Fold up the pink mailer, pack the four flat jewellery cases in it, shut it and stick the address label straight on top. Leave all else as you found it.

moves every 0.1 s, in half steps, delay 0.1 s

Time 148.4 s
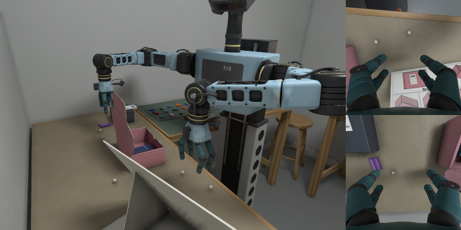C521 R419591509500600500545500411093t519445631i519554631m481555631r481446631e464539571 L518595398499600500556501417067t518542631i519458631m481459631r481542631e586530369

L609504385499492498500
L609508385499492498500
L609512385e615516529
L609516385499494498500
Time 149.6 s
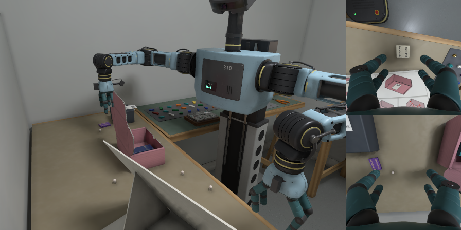C521 R419591508500600500545500411093t519445631i519554631m481555631r481446631e464538571 L560601352500600500563500423067t518542631i519458631m481459631r481542631e632538380

hold
hold
hold
L501542502t500497500i500503499m500504499r500495500
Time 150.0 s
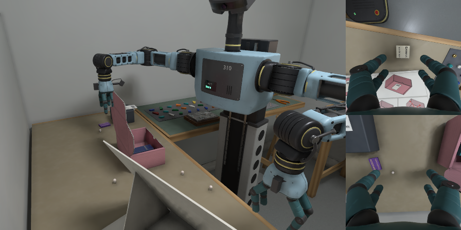C521 R419591508500600500545500411093t519445631i519554631m481555631r481446631e464538571 L561601352500600500563500422067t518542631i519458631m481459631r481542631e632538380

L499582503499502498500t500490500i500514499m500514499r500485499
L500606504t500495500i500506500m500506500r500493500
L501604502t500502500i500498500m500497500r500503500
L501588502
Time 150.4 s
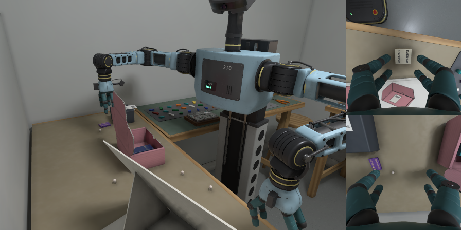C521 R419591508500600500545500411093t519445631i519554631m481555631r481446631e464538571 L560613353501600501563500422053t518535631i519466631m481467631r481533631e630540378

L503572501m500495500
L503544501
L503522501
hold
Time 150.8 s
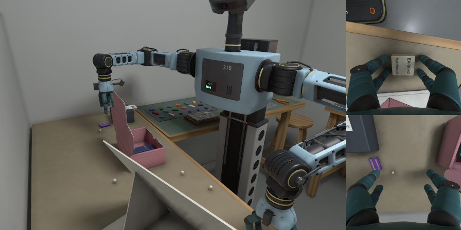C521 R419591508500600500545500411093t519445631i519554631m481555631r481446631e464538571 L560624352501600500562500422062t518539631i519461631m481461631r481539631e627541377

hold
Lt500494500i500506500m500506500r500494500
Lt500488500i500512500m500512500r500488500
Lt500488500i500512500m500512500r500488500
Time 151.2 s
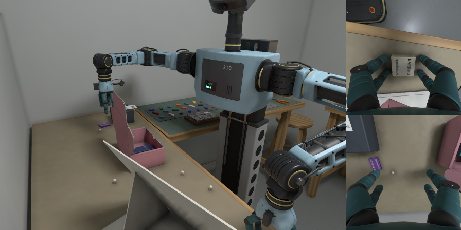C521 R419591508500600500545500411093t519445631i519554631m481555631r481446631e464538571 L560625353500600500562500422061t518538631i519461631m481461631r481538631e627541377

Lt500495499i500508499m500509499r500491499
Lt500485496i500525493m500524493r500476493
Lt500475491i500539483m500538484r500463484
Lt500473490i500542481m500541482r500460481
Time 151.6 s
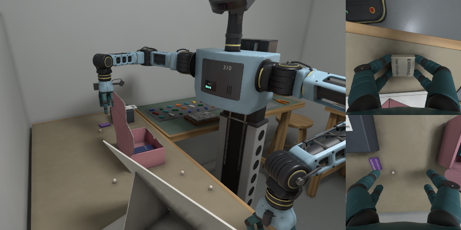C521 R419591508500600500545500411093t519445631i519554631m481555631r481446631e464538571 L560625353500600500562500422042t518528630i519470631m481470630r481528630e627541377

hold
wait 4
L503496501
L503476501
L501448502
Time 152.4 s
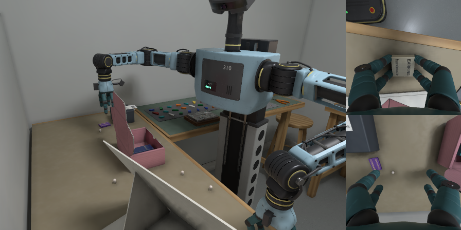C521 R419591508500600500545500411093t519445631i519554631m481555631r481446631e464538571 L560625353501600500562500422040t518527630i519471630m481471630r481528630e627541377

L500406500
L498374505
L483366522500502500500
L460378546500504500500
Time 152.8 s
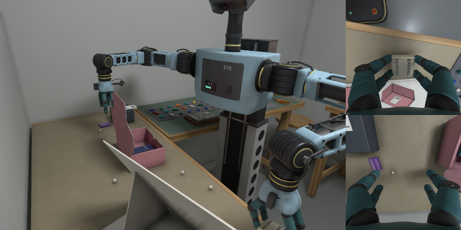C521 R419591508500600500545500411093t519445631i519554631m481555631r481446631e464538571 L560609353500600500563500422040t518527630i519471630m481471630r481528630e630540379

Re499500496 L432418577500506500500e461478477
L411456601e435476466
L398484617502506499500e413476460
L394496623502506499500e397478460
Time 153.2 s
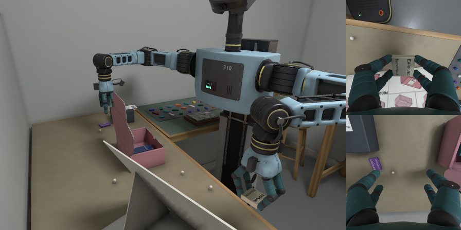C521 R419591508500600500545500411093t519445631i519554631m481555631r481446631e464538571 L549596365500600499561499420040t518527630i519471630m481471630r481528630e626537376

L391498626503508501500e380476464
L391498626e366478472
L394498627501508502500e357480482
L394500627e353480495
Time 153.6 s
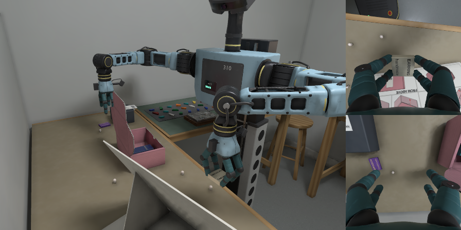C521 R419591508500600500545500411093t519445631i519554631m481555631r481446631e464538571 L530596385501600499558499418040t518527630i519471630m481471630r481528630e607533370

L394500627503508501500
L391500626503506501500
L391498626503508503500
L392500628501506504500
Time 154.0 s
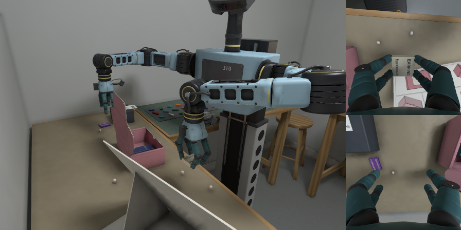C521 R419591508500600500545500411093t519445631i519554631m481555631r481446631e464539571 L512596405502600499554498416040t518527630i519471630m481471630r481528630e582530370

L394500627501508504500e355498567
L394502627
L393502625501508504500
L393502625501506504500
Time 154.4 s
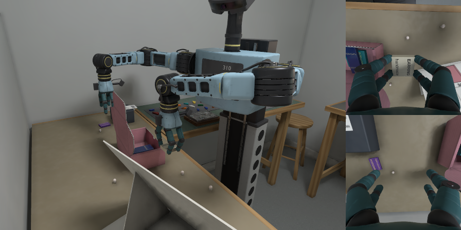C521 R419591508500600500545500411093t519445631i519554631m481555631r481446631e464538571 L494596426502600499551498414040t518527630i519471630m481471630r481528630e557530380

L393504625501508504500
L394506627501506504500e398514632
L394508627501508504500
L400508620
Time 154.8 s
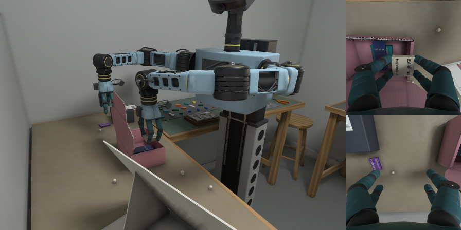C521 R419591508500600500545500411093t519445631i519554631m481555631r481446631e464538571 L475597446502600499548499412040t518527630i519471630m481471630r481528630e538532398

L430504589
L464502549
hold
L501500502501502504500
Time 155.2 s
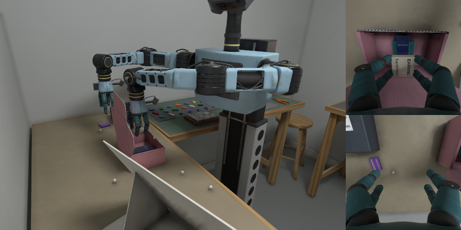C521 R419591509500600500545500411093t519445631i519554631m481555631r481446631e464538571 L464598460501600499546499411040t518527630i519471630m481471630r481528630e528535418

hold
hold
hold
hold
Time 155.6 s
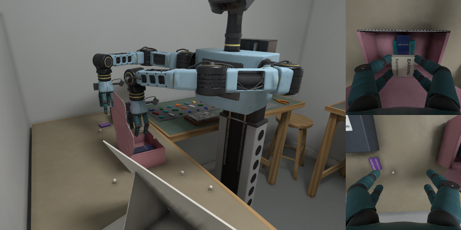C521 R419591508500600500545500411093t519445631i519554631m481555631r481446631e464538571 L464598460500600500545500411040t518527630i519471630m481471630r481528630e528536418

L502540499
L502578499
L502594499
L503580501
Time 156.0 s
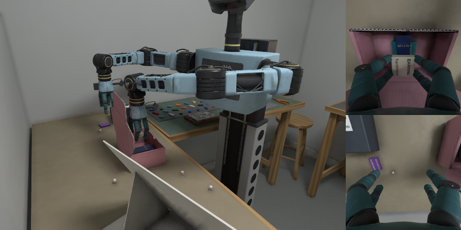C521 R419591509500600500545500411093t519445631i519554631m481555631r481446631e464538571 L463603460500600500545500411040t518527630i519471630m481471630r481528630e528538419

L503562501e499528513
L504548500
L504530500
L504514499
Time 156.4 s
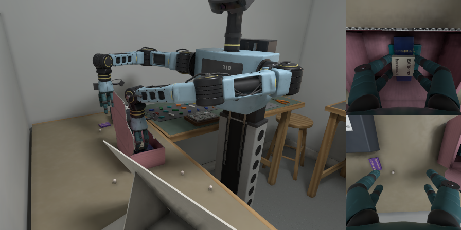C521 R419591509500600500545500411093t519445631i519554631m481555631r481446631e464538571 L463616460501600500545500411040t518527630i519471630m481471630r481528630e528544421

hold
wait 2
Lt500481494i500532487m500531488r500469488
Lt500493499i500512498m500511498r500489498
Lt500501500i500499500m500499500r500501500
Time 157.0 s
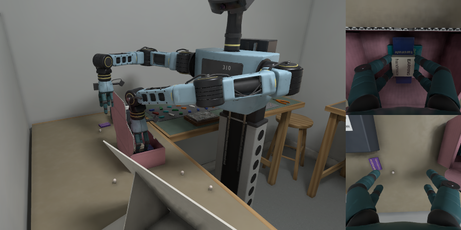C521 R419591508500600500545500411093t519445631i519554631m481555631r481446631e464538571 L463617460500600500545500411041t518528630i519471630m481471630r481528630e528545421

Lt500503500i500497500m500497500r500503500
Lt500504500i500496500m500496500r500504500
Lt500509500i500491500m500491500r500510500
Lt500509500
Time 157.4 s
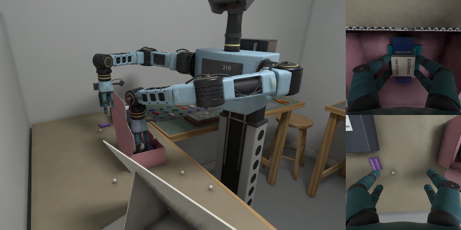C521 R419591508500600500545500411093t519445631i519554631m481555631r481446631e464538571 L463617460500600500545500411049t518532630i519467631m481467631r481532630e528545421

Lt500506501i500495500m500495500r500506500
hold
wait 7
L504492500
L503460501
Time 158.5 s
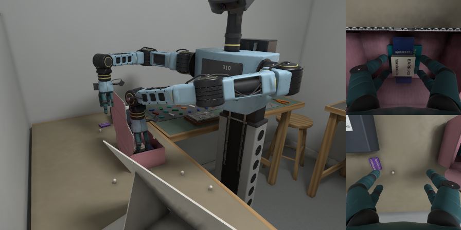C521 R419591508500600500545500411093t519445631i519554631m481555631r481446631e464538571 L463617460500600500545500411063t518540631i519461631m481461631r481539631e528545421

L506420498
L516394487
L537394470e516438444
L566416443
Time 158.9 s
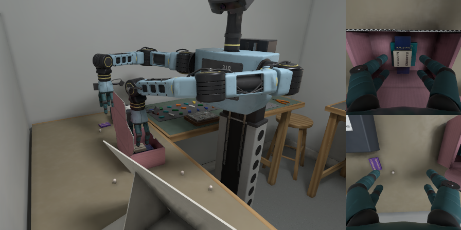C521 R419591509500600500545500411093t519445631i519554631m481555631r481446631e464538571 L465605459500600500545500411063t518540631i519461631m481461631r481539631e528540418

L591440420
L609456406
L617464401e586466381
L619468400499498496500
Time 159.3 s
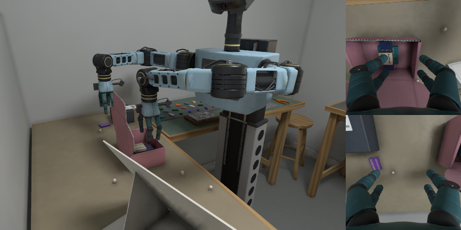C521 R419591508500600500545500411093t519445631i519554631m481555631r481446631e464538571 L479595446499600500545501411063t518540631i519461631m481461631r481539631e537532400

L619470400499494496500
L620474402499490496500
L623476403500484496500
L625478404500482496500e635492428
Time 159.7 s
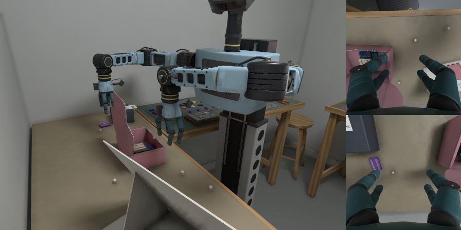C521 R419591509500600500545500411093t519445631i519554631m481555631r481446631e464538571 L498590430498600500548500412063t518540631i519461631m481461631r481539631e554528382

L626478406500480496500e646492439
L626478406499478498500e652494456
L624478407499478498500
L624478407499478496500
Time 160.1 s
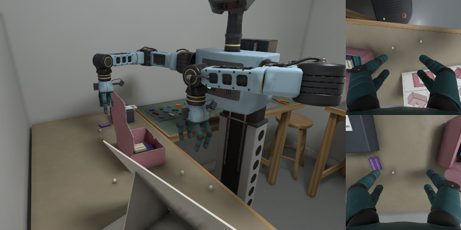C521 R419591508500600500545500411093t519445631i519554631m481555631r481446631e464538571 L518586414498600500558501419063t518540631i519461631m481461631r481539631e579526371

L617480412500480496500
L587486437500484496500
hold
L517498489
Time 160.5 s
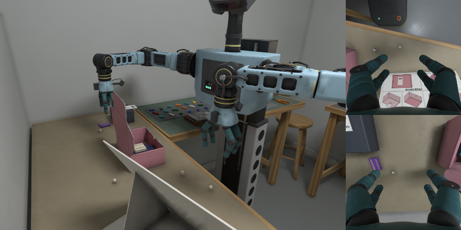C521 R419591508500600500545500411093t519445631i519554631m481555631r481446631e464539571 L536583401499600500567501425063t518540631i519461631m481461631r481539631e605529370

hold
hold
hold
B498499496
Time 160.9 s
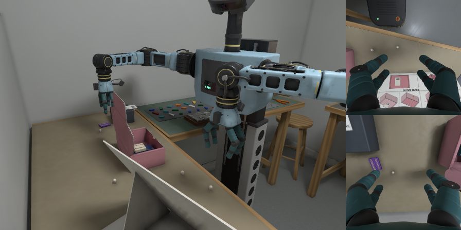C521 R419591508500600500545500411093t519445631i519554631m481555631r481446631e464539571 L536583400500600500567500426063t518540631i519461631m481461631r481539631e607530370

B492495483
B484491465
B476487448
B471484438
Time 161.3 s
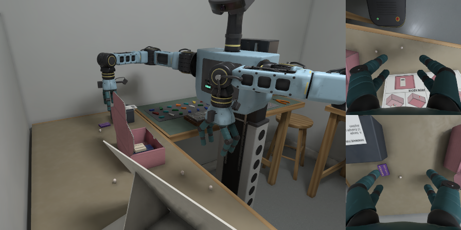C521 R422591522500600500540501408093t519445631i519554631m481555631r481446631e469539579 L532583406500600500562500422063t518540631i519461631m481461631r481539631e602529372

B469483434
B471484438
B476487449
B484491466
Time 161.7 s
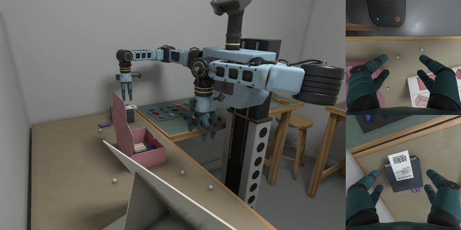C521 R435591562500600499522500403093t519445631i519554631m481555631r481446631e491539608 L523583429500600499547499412063t518540631i519461631m481461631r481539631e585529380

B493496484
hold
hold
hold
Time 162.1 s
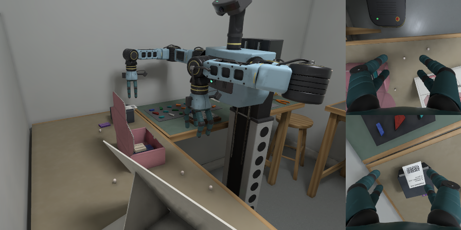C521 R439591571500600500518500402093t519445631i519554631m481555631r481446631e500538617 L521583433500600500543500410063t518540631i519461631m481461631r481539631e579530384

hold
hold
hold
hold
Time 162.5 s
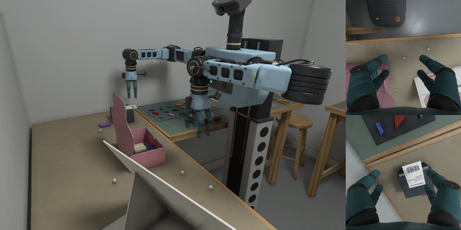C521 R439591570500600500518500402093t519445631i519554631m481555631r481446631e500539617 L521583433500600500543500410063t518540631i519461631m481461631r481539631e579529384

hold
R469508465500488500500t500513500i500489500m500489500r500511500
R436516431500476500500
R408520399500466500500t500512500i500489500m500489500r500511500
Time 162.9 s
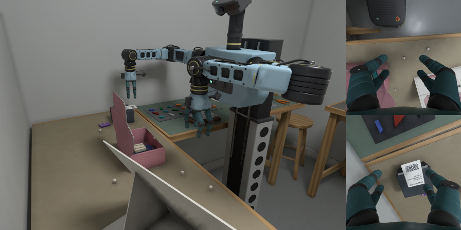C521 R436591568500600500521500402081t519452631i519550631m481550631r481451631e498538616 L521583433500600500543500410063t518540631i519461631m481461631r481539631e579529384

R397520389500462500500t500505500i500490500m500490500r500510500
R396518387501462502500t500505500i500496500m500496500r500504500
R399520388501460502500i500496500m500496500r500504500e411498370
R402528391500462504500t500504500i500495500m500495500r500505500
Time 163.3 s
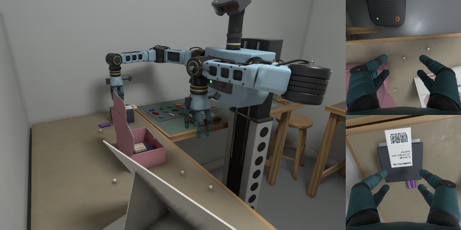C521 R419595550501600500541499409063t519461631i519540631m481540631r481460631e481538600 L520583433500600500543500410063t518540631i519461631m481461631r481539631e579529384

R409536397500464504500t500512498i500481497m500482497r500519497
R436532427500476504500t500504499i500494499m500495499r500506499
R466518460t500496500i500504500m500503500r500496500
Rt500493501
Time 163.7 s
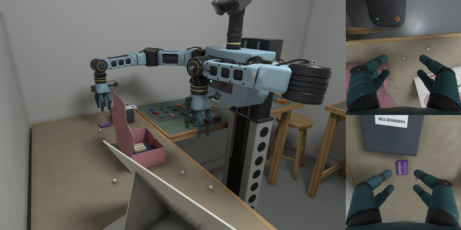C521 R405601534501600500557499418045t519469630i519530630m481531630r481471630e469539577 L520583433500600500543500410063t518540631i519461631m481461631r481539631e579529384

hold
hold
hold
hold
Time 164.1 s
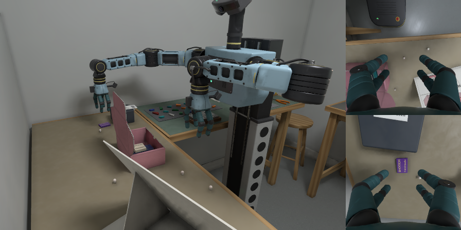C521 R404601534500600500558500418058t519463631i519537631m481537631r481463631e469540575 L521583433500600500543500410063t518540631i519461631m481461631r481539631e579529384

R501540502500498500500t500501500i500499500m500499500r500501500
R500580506t500506499i500491499m500491499r500509499
R500606506500496500500t500501500i500499500m500499500r500501500
R500602506t500500501i500500501r500500501
